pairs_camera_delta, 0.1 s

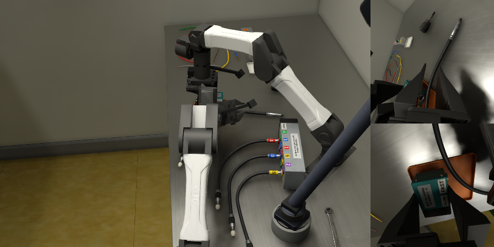R 105 -94 1567, 3 77 63, -13 63 -76, 60. L 196 -53 1492, 52 -17 84, 19 98 8, 25. Camera 969, -6 -78 -63

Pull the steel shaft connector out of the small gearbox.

R: position x=+0 y=+0 z=+0 grip=+15 | L: position x=+0 y=+0 z=+0
